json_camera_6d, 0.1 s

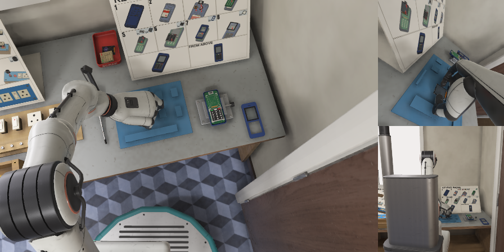R -155 -39 1111, 0 29 96, 98 -20 6, 15, tips 24 39 155, 25 90 157, 9 62 92, -14 58 82, -31 58 74. Camera 1054, -1 -29 -96
{"arm": {"position": [-0.155, -0.039, 1.111], "rotation": [-0.208, -0.936, 0.284, 0.978, -0.200, 0.058], "gripper": 0.015, "thumb": [0.024, 0.039, 0.155], "index": [0.025, 0.090, 0.157], "middle": [0.009, 0.062, 0.092], "ring": [-0.014, 0.058, 0.082], "little": [-0.031, 0.058, 0.074]}}

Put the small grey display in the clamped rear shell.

{"arm": {"position": [-0.155, -0.040, 1.108], "rotation": [-0.208, -0.936, 0.285, 0.978, -0.200, 0.059], "gripper": 0.000, "thumb": [0.024, 0.048, 0.152], "index": [0.026, 0.083, 0.154], "middle": [0.009, 0.064, 0.090], "ring": [-0.015, 0.060, 0.080], "little": [-0.031, 0.059, 0.072]}}
